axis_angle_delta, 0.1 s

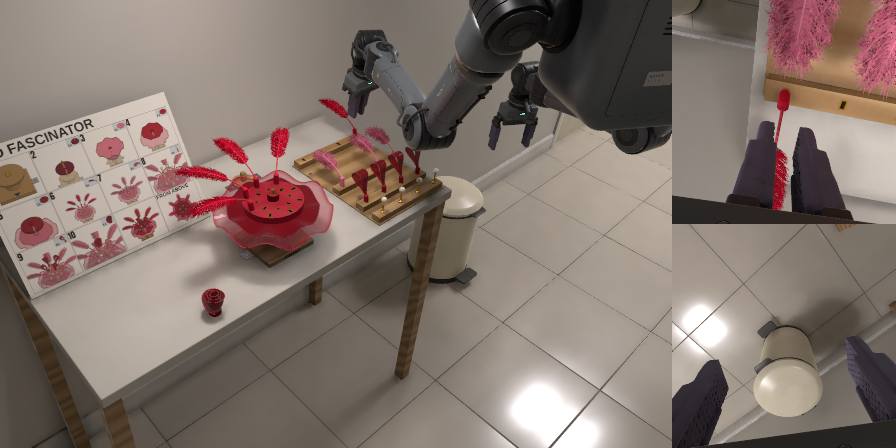R 510 -126 822, 0 0 -100, 0 100 0, 94. L 604 310 905, 19 6 -98, -49 87 -5, 17. Base. Camera -804 737 1703, 75 -21 -63, -23 -97 5

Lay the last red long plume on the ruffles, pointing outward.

right position: 0.0 0.0 0.0; rotation: 0.65 0.76 0.06 0.1
left position: 0.3 -0.4 -1.8; rotation: -0.17 0.97 0.15 6.8
base: 0.0 0.0 0.0
